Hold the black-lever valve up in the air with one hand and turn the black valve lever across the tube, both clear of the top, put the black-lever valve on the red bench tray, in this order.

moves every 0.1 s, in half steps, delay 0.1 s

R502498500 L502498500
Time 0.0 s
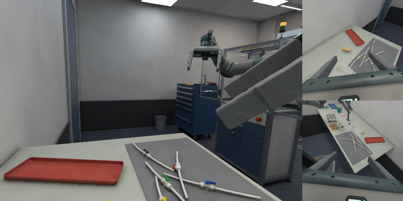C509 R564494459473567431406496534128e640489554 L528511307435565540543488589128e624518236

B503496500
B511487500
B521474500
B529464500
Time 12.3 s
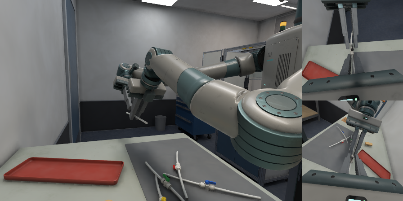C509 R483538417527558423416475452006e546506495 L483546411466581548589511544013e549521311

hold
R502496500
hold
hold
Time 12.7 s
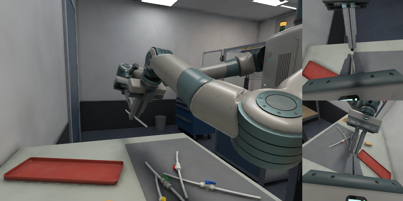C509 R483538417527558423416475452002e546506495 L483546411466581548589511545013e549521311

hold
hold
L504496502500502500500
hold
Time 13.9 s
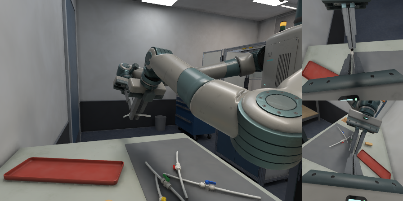C509 R483538417527558423416475452002e546506495 L483545411466581548589511544013e549521311

R504500502490540496500 L510500506508470504500
R504496504488544494500 L510496508508466504500
R504498502488544494500 L508498508508466506500
R504498500488542494500 L506498506508466504500
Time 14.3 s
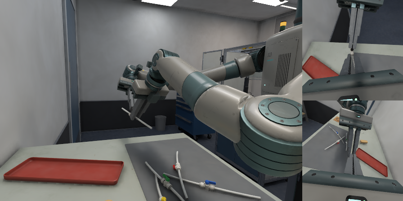C509 R483538417512554417408475470002e552515506 L484546411458578546581510558013e550524311

R504498498488542496500 L506500506508466504500
R504498498488542496500 L506498508508466504500
R504498500488542494500 L506498508508464506500
R504498500488542494500 L506498508508464506500
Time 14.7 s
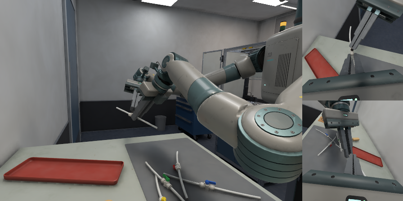C509 R483538417492549413403476496002e560524518 L485546412448576539568509573013e551528314

R504498498488540494500 L506500508508466506500
R504498496488540494500 L504500508508466506500
R504498496488540494500 L504498508508466506500
R504498496490538496500 L504498508508468504500
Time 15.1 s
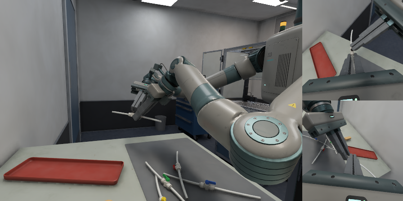C509 R483538417472544415404480522002e567530525 L486546413438573530551507586013e552533319

R504498496492526498500 L504498506506478504500
hold
R502498496498504498500
hold
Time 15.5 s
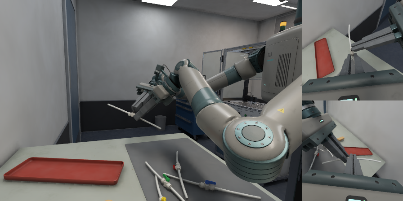C509 R483538417457541419410483539002e571533528 L486546413433570523537505593013e551536324

hold
hold
hold
hold
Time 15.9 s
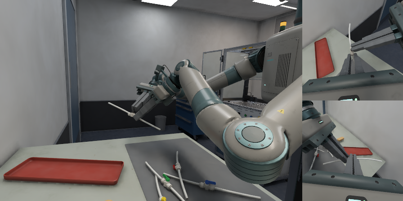C509 R483538416457541419410484540002e571533528 L486546413433570523537505593013e552536325

hold
hold
hold
hold
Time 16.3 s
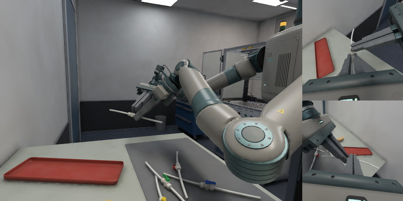C509 R483538416457541419410484540002e571533528 L486546413433570523537505593013e552536325

hold
hold
hold
hold
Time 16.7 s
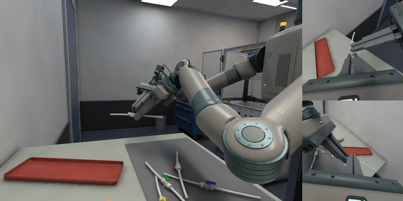C509 R483538416457541419410484540002e571533528 L486546413433570523537505593013e552536325

hold
R502500500500500500510
R502500498500500500507
hold
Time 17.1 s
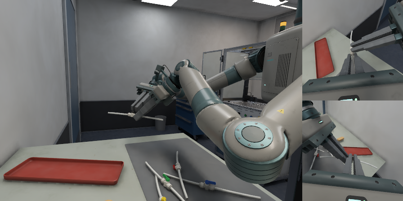C509 R483538416457541420410484540012e571533528 L486546414433570523537505593013e552536325

R502498500
hold
hold
hold
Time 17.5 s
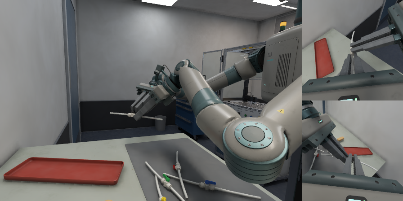C509 R483538416457541420410484540008e571533528 L486546414433570523537505593013e551536325

hold
R508492512
R515484524
R523476541
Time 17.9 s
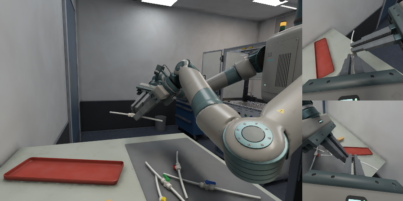C509 R483538417457541420410484540008e571533528 L486546414433570523537505593013e551536325

R530472549 L498498498500498500500
R527478543502500500500 L481496481500494500500
R523488527506498498500 L461496457502490500500
R518498515508498496500 L436496430502486500500
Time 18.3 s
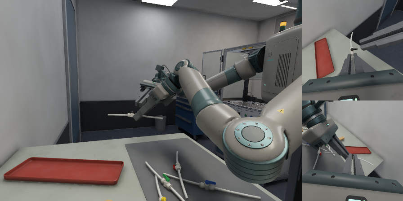C509 R487534424457541420410484540008e574531535 L485546413432570523536505593013e551536324

R516500511510498496500 L419498411502482500500
R518502513512500494500 L411498401502480500500
R520500515512500494500 L409498399504478500500
R523498517514500492500 L407502399504478502500
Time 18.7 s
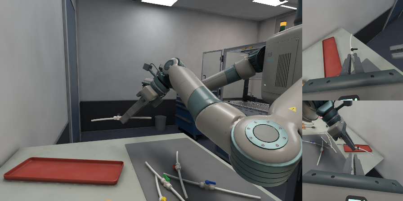C509 R490534427459547422409484538008e575529537 L472546400431570517527503596013e552533318

R525498519514500492500 L407506399502478502500
R525500521514500492500 L409512399502478502500
R525502521514500494500 L411516401502478500500
R525500519514500494500 L415520407502480500500
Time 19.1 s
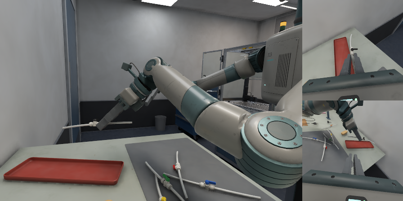C509 R494534430461555426409485538008e574525540 L456547382429570509514501599013e553531314

R523500517514500494500 L425520416502482500500
L450514444
R508498506 L477506473500494502500
hold
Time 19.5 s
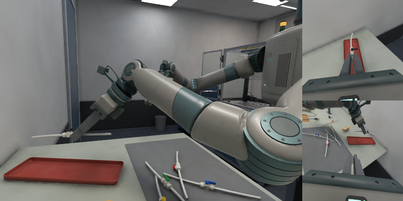C509 R497534433463561430408486537008e573521542 L442551368429571503504500600013e552529313

hold
hold
hold
hold
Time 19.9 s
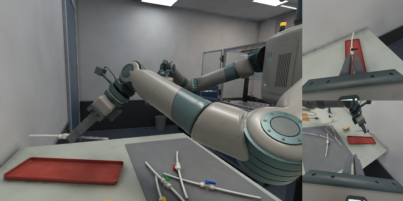C509 R497535433463562431408486536008e573521542 L441551367429570502503500600013e552529313

hold
R502498498
hold
hold
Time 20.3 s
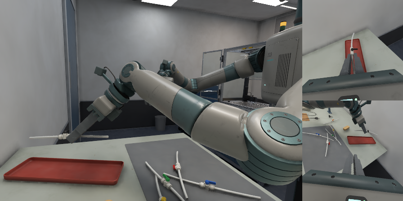C509 R497535433463562431408486536008e573521542 L441551367429570502503500600013e552529313

hold
hold
hold
hold
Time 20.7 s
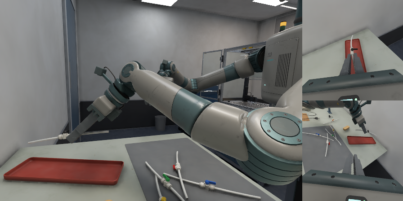C509 R497535433463562431408486536008e573521542 L441551367429570502503500600013e552529313

hold
hold
hold
hold
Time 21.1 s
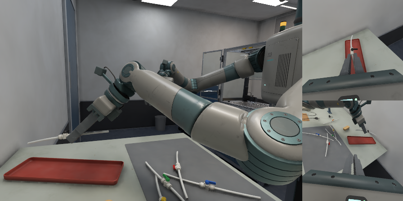C509 R497535433463562431408486536008e573521542 L441551367429570502503500600013e552529313

L506536502500500510500
L508572502501500520500
L510598502501502522500
L508592502501502516500
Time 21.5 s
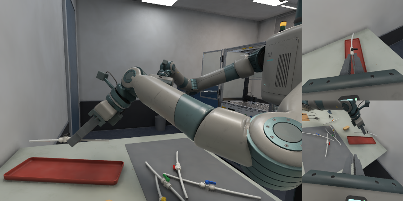C509 R497535433463562431408486536008e573521542 L442556367426567502503500600013e555533312

L506576502
L504562502500500504500e514522506
L502546502e502502498
L502534500e496490494
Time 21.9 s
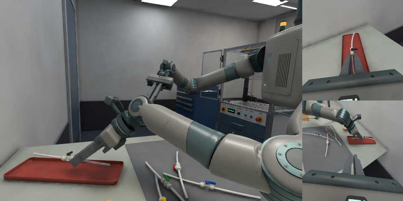C509 R497535433463562431408486536008e573521542 L443571367421562503504500600013e561541312

Le494488494
hold
L502500500
hold
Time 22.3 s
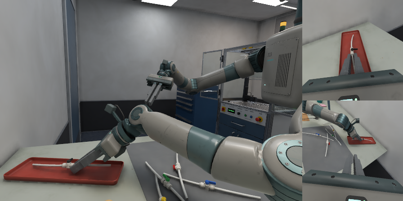C509 R497535433463562431408486536008e573521542 L442576367421561503504500600013e561539311

hold
hold
hold
hold
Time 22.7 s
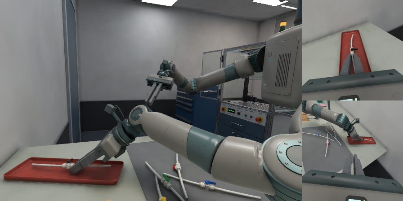C509 R497535433463562431408486536008e573521542 L442576367421561503504500600012e561539310

L502498502500500500510
L502498502500500500505
hold
hold
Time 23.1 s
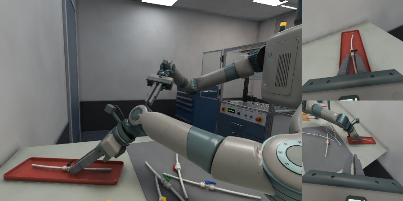C509 R497535433463562431408486536008e573521542 L442576367421561503504500600018e561539311

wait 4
L502496500
hold
hold
L502476500
L504454500
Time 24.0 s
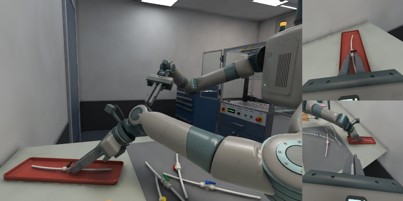C509 R497535433463562431408486536008e573521542 L442576367421561503504500600017e561539311

L506424500
L516408501
L538402507
L564408514
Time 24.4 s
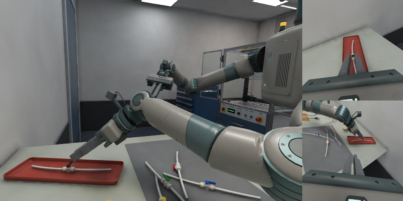C509 R497535433463562431408486536008e573521542 L444563367421561503504500600017e559536309

L585416519
L589426521
L567452516
L536476509
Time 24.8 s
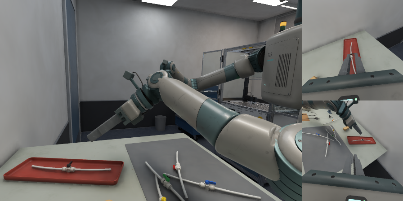C509 R497534433463562431408486536008e573521542 L457549371421561503504500600017e560533304

L512494502500500498500
Le496492498
hold
hold
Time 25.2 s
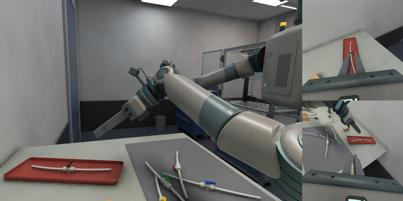C509 R497535433463562431408486536008e573521542 L460548371421562503504500600017e560532303

hold
hold
hold
hold
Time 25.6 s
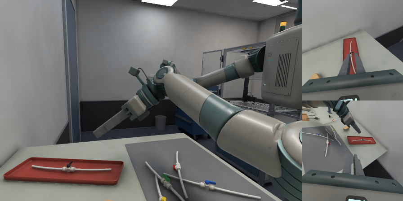C509 R497535433463562431408486536008e573521542 L460548371421562503504500600017e560531303

hold
hold
hold
hold
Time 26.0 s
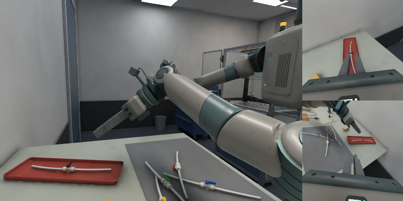C509 R497535433463562431408486536008e573521542 L460548371421562503504500600017e560531303

done
